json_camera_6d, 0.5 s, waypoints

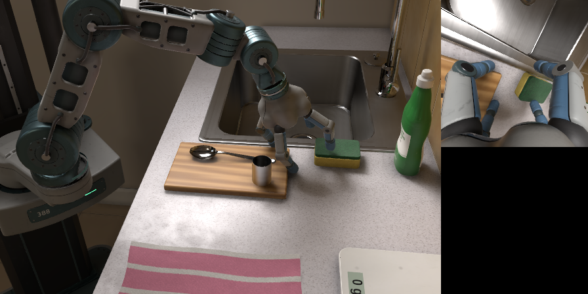R 176 -8 1055, 43 65 63, 82 1 -57, 108, tips 0 -64 158, 63 0 158, 0 63 157, -63 0 158. Camera 1549, -4 -82 -58
{"arm": {"position": [0.176, -0.008, 1.055], "rotation": [0.381, -0.756, 0.532, 0.821, 0.012, -0.572], "gripper": 0.108, "thumb": [0.000, -0.064, 0.158], "index": [0.063, 0.000, 0.158], "middle": [0.000, 0.063, 0.157], "ring": [-0.063, 0.000, 0.158]}}

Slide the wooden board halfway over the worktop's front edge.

{"arm": {"position": [0.173, 0.001, 1.045], "rotation": [0.422, -0.744, 0.519, 0.801, 0.037, -0.597], "gripper": 0.108, "thumb": [0.000, -0.064, 0.157], "index": [0.063, 0.000, 0.158], "middle": [0.000, 0.063, 0.157], "ring": [-0.064, 0.000, 0.158]}}
